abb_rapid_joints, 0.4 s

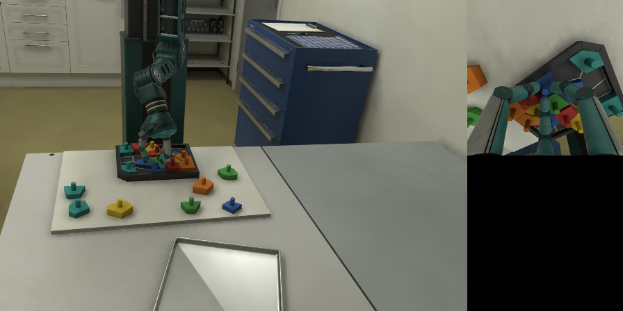R joints 29 -14 108 30 -67 129, 338 -85 62, 0 0 -100, -95 -30 0, 21, tips 0 -19 152, 16 9 152, -16 9 152. Torso joints 735. Base. Camera 1451 -353 691, -81 37 -46, 37 92 10
MoveAbsJ [28.8,-13.5,107.7,30.1,-67.3,128.6], vmax, fine, tool0;
g_MoveTo 21.2;
Set_thumb [0.0,-19.2,152.1];
Set_index [16.4,9.4,151.9];
Set_middle [-16.1,9.3,152.3];
Set_torso [734.9];
Set_base [0.0,0.0,0.0];

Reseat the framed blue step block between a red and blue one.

MoveAbsJ [28.9,-13.5,106.6,30.4,-66.3,127.9], vmax, fine, tool0;
g_MoveTo 9.0;
Set_thumb [0.0,-12.3,152.1];
Set_index [11.4,6.3,152.0];
Set_middle [-9.6,5.8,152.4];
